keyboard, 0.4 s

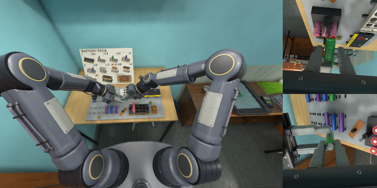R -102 577 382, -70 71 -3, 71 70 4, 17. L -131 594 385, 71 71 3, -4 0 100, 29. Base. Camera 742, 0 81 59, 100 0 0

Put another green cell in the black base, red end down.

R> d23 f4 s5 i6 q13 l13 x17 L> a31 f3 w17 i6 e16 j7 x3
